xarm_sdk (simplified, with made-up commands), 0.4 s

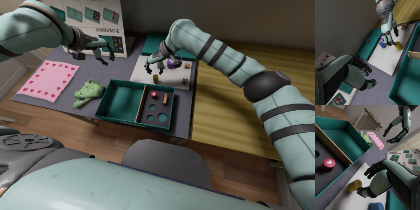R 501 124 92, 0 0 -100, -5 100 0, 36, tips 13 15 104, 18 63 105, 3 63 105. L 458 307 172, 0 1 -100, -94 35 1, 20, tips 13 -23 104, 18 -55 105, 4 -55 105. Base. Head 13 54. Camera 169 19 489, 38 13 -91, 22 -97 -5
right.set_servo_cartesian([501.1, 123.7, 91.5, 180.0, -0.2, -176.9])
right.set_gripper_position(378)
right.move_thumb(12.6, 14.9, 104.4)
right.move_index(18.0, 63.4, 105.0)
right.move_middle(3.3, 63.3, 105.4)
left.set_servo_cartesian([457.9, 307.2, 171.7, 179.6, 0.3, -110.3])
left.set_gripper_position(207)
left.move_thumb(12.7, -23.1, 104.2)
left.move_index(18.1, -55.4, 105.4)
left.move_middle(3.8, -55.4, 105.0)
base.move(0.0, 0.0, 0.0)
head.move(13.0, 54.3)

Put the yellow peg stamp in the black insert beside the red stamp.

right.set_servo_cartesian([500.9, 123.8, 60.8, 180.0, -0.2, -176.9])
right.set_gripper_position(425)
right.move_thumb(12.6, 13.0, 104.4)
right.move_index(18.0, 65.5, 105.0)
right.move_middle(3.3, 65.4, 105.4)
left.set_servo_cartesian([458.0, 307.0, 171.7, 179.6, 0.3, -110.3])
left.move_thumb(12.9, -22.4, 105.0)
left.move_index(18.1, -55.2, 105.3)
left.move_middle(3.8, -55.3, 105.0)
